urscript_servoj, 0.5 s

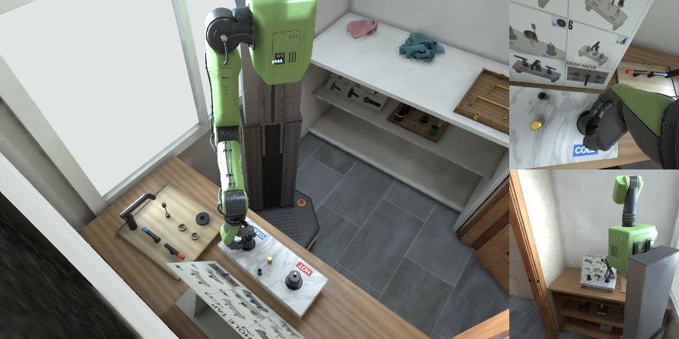R joints 11 5 88 -98 78, 456 -181 120, -11 52 -84, 16 -83 -54, 42, tips 14 17 124, 24 72 125, 6 74 125, -10 43 56. Torso joints 932. Camera 972 -188 1160, -61 6 -79, 14 99 -3
servoj([0.1851, 0.0804, 1.5366, -1.7107, 1.3563])
rq_move(145)
set_thumb([0.014, 0.017, 0.124])
set_index([0.024, 0.072, 0.125])
set_middle([0.006, 0.074, 0.125])
set_ring([-0.010, 0.043, 0.056])
set_torso([0.932])

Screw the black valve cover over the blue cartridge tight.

servoj([0.1624, 0.0347, 1.5702, -1.8235, 2.4312])
rq_move(187)
set_thumb([0.018, 0.034, 0.121])
set_index([0.023, 0.067, 0.124])
set_middle([0.006, 0.067, 0.123])
set_ring([-0.010, 0.043, 0.057])
